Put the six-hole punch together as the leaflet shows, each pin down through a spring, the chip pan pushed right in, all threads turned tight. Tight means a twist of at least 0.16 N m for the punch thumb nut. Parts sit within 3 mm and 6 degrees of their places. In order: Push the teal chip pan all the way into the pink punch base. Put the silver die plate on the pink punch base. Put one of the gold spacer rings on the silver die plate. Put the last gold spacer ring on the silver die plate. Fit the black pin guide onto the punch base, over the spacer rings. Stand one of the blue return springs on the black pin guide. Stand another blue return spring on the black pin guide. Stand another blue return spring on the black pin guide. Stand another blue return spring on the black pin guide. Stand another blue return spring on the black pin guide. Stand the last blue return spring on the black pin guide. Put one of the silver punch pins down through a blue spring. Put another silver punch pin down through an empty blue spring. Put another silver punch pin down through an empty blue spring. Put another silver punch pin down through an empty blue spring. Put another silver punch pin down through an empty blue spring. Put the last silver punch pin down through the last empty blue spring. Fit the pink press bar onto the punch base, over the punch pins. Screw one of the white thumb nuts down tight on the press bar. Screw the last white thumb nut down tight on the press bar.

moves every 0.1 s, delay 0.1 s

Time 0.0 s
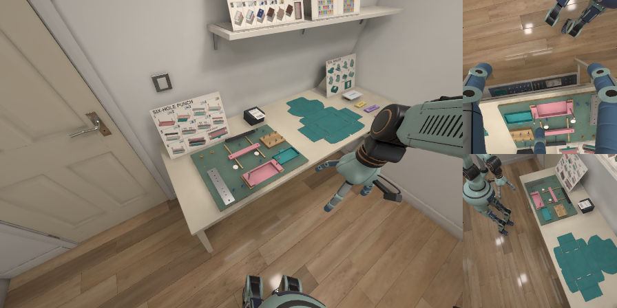C549 R584610310500600499401500516142t500418647i571541647m429541647e555507239 E510549

hold
B502499503
B507495511
B514489521
B521484531
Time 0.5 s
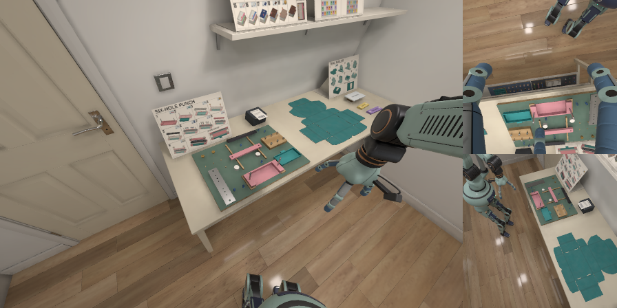C549 R584610310500600500401501516142t500418647i571541647m429541647e556506239 E510549

B527479541
B533476550
B538473557
B541471562
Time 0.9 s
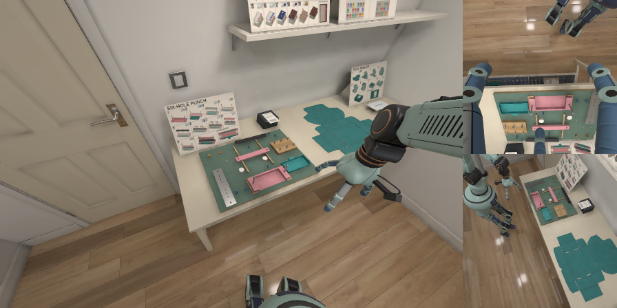C549 R584610310500600500401500516142t500418647i571541647m429541647e555507239 E510549

B545468567
B546468568
B547467570
B545468568
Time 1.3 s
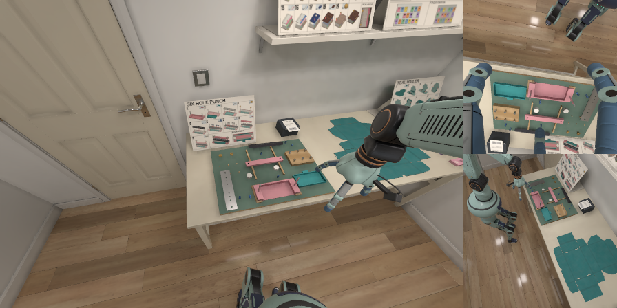C549 R583610310500600499401500516142t500418647i571541647m429541647e555507239 E510549

B544469566
B542471563
B537474556
B533476550
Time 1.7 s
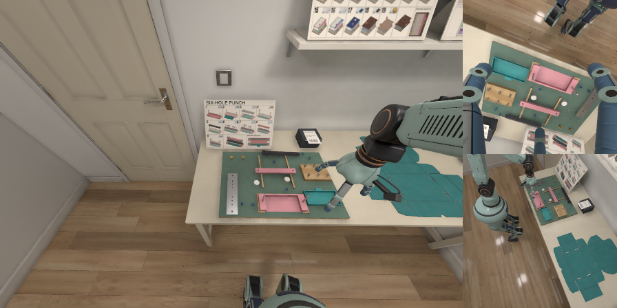C549 R583610310500600499401500516142t500418647i571541647m429541647e555507238 E510549

B527480541
B521484532
B514489523
B507494512
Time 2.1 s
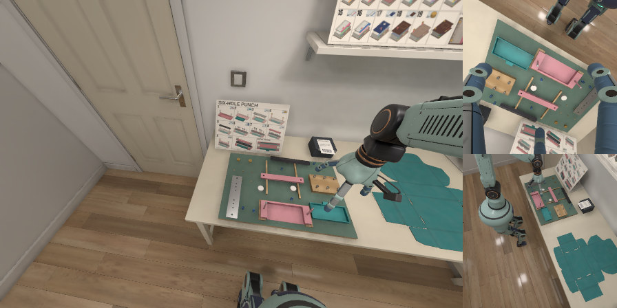C549 R583610310500600499401500516142t500418647i571541647m429541647e555507238 E510549

hold
hold
hold
hold
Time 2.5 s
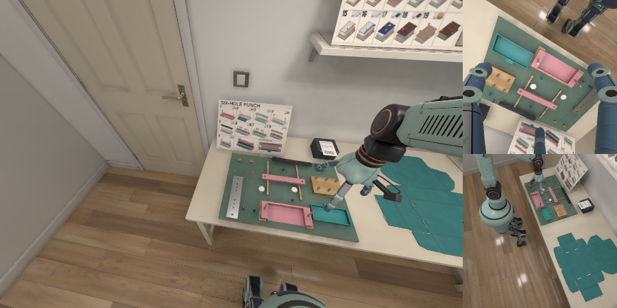C549 R584610310500600499401500516142t500418647i571541647m429541647e555506239 E510549

hold
R500503500
R500511499e500510500
R500518499e499520499
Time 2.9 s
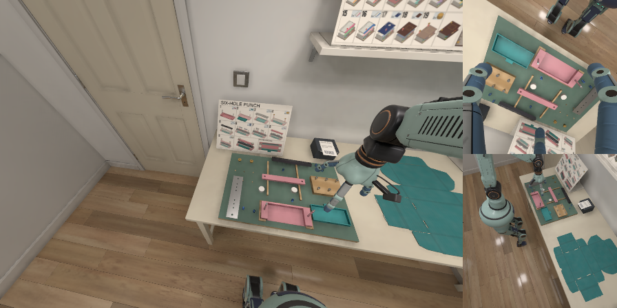C549 R584611310500600499401500516142t500418647i571541647m429541647e555507239 E510549

R499521498e499525498
R499516499e499522498
R500512502e499517499
R501505502
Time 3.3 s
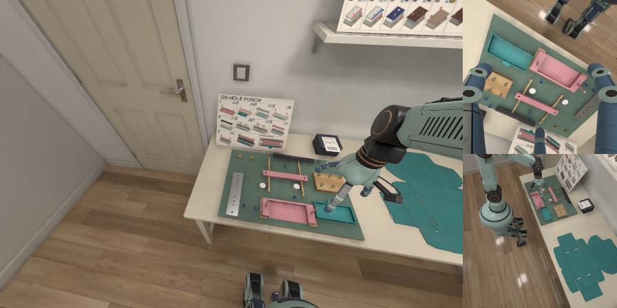C549 R583609310500600499401500516142t500418647i571541647m429541647e555507238 E510549

hold
hold
hold
hold
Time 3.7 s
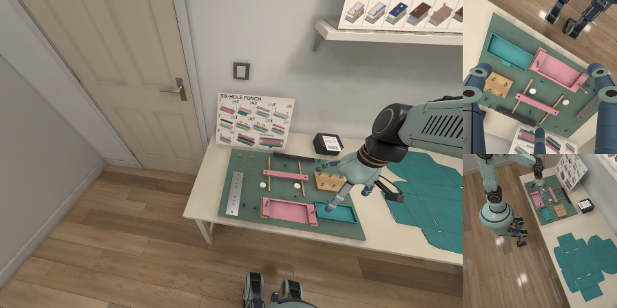C549 R583609309500600499401500516142t500418647i571541647m429541647e555507238 E510549

E497501
E479504
E449509
E417515
E396519
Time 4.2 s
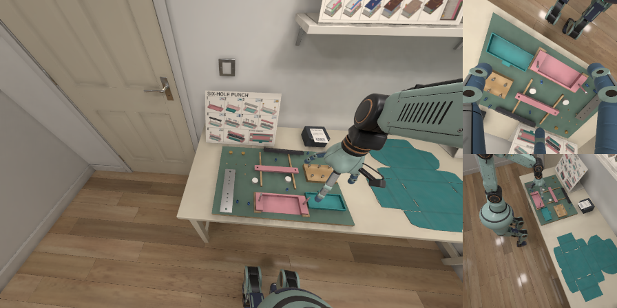C551 R568609323500600499400500498142t500418647i571541647m429541647e553506248 E500551

E393519
E409516
E441511
hold
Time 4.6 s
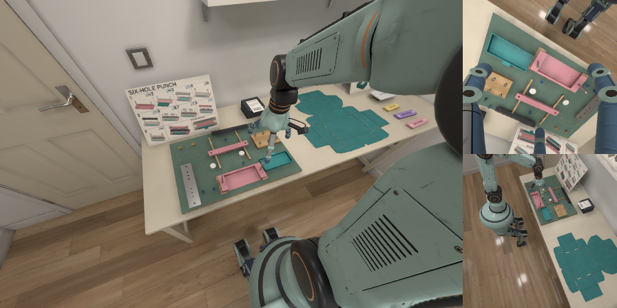C555 R527608344500600500409500459142t500418647i571541647m429541647e542505269 E476555

hold
hold
hold
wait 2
R503503506500503500500t500504500i496498500m504498500
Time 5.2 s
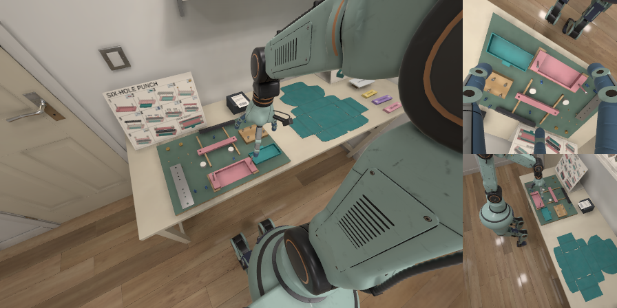C556 R522607345500600500410500455142t500418647i571541647m429541647e541505270 E474556

R506508513500507500500t500512500i490494500m510494500
R509520521500511500500t500512500i490494500m510494500
R512531525500514500500t500509499i491495499m509495499
R514535527501515500500t500506500i491495500m509495500
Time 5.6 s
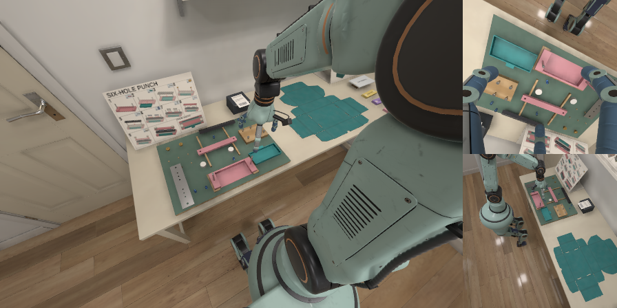C556 R525614352500600499406500467124t500430647i560535647m440535647e539507281 E474556

R514536528501515500500t500505500i490495500m510495500
R514536527501515500500t500506500i490494500m510494500
R513537527501515500500t500507500i490494500m510494500
R512538525501513500500t500508500i490494500m510494500
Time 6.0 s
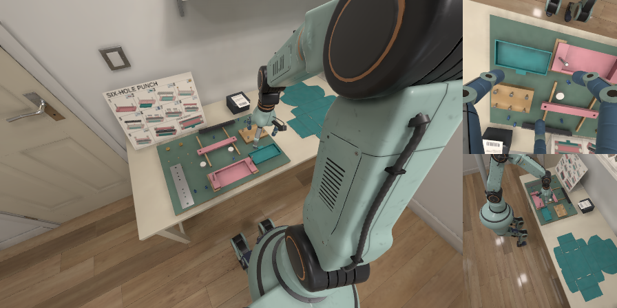C556 R532630364500600499401500489101t500438647i549528647m451528647e538514298 E474556

R510538520501511500500t500508500i490494500m510494500
R506535511501507500500t500508500i490494500m510494500
R502528504t500508500i490494500m510494500
R500515500t500508500i489494500m511494500
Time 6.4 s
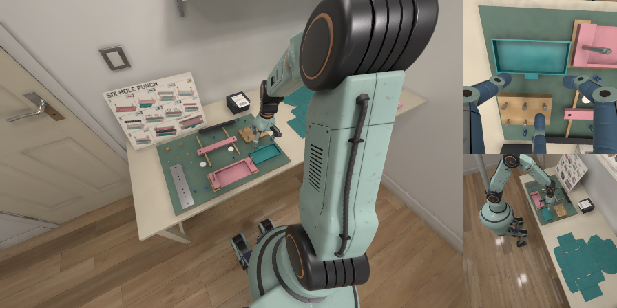C556 R535645371500600499400500503075t500448647i537521647m463521647e538522310 E474556

Rt500511500i489494500m511494500
Rt500512500i491495500m509495500
R500500500t500512500i495497500m505497500
Rt500512500i497498500m503498500
